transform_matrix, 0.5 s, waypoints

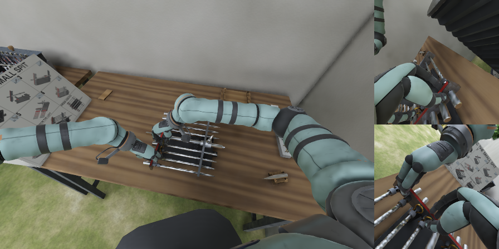R 442 -20 113, 0 0 -100, 35 94 0, 14, tips 13 26 104, 18 52 105, 3 52 105. L 381 32 92, 10 -15 -98, 45 89 -9, 4, tips 13 -32 104, 17 -49 104, 4 -48 106. Base. Camera 110 -21 613, 60 -17 -78, -25 -97 2
right matrix: -0.936 0.352 -0.004 0.442 0.352 0.936 0.003 -0.020 0.005 0.002 -1.000 0.113; gripper: 0.014; thumb: 0.013 0.026 0.104; index: 0.018 0.052 0.105; middle: 0.003 0.052 0.105
left matrix: -0.886 0.454 0.099 0.381 0.438 0.887 -0.146 0.032 -0.153 -0.086 -0.984 0.092; gripper: 0.004; thumb: 0.013 -0.032 0.104; index: 0.017 -0.049 0.104; middle: 0.004 -0.048 0.106
base: 0.000 0.000 0.000

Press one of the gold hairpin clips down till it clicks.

right matrix: -0.936 0.352 0.003 0.442 0.352 0.936 0.001 -0.019 -0.003 0.002 -1.000 0.107; middle: 0.004 0.051 0.105
left matrix: -0.886 0.453 0.098 0.381 0.438 0.887 -0.146 0.032 -0.154 -0.086 -0.984 0.091; gripper: 0.000; thumb: 0.017 -0.063 0.087; index: 0.017 -0.031 0.095; middle: 0.004 -0.032 0.098
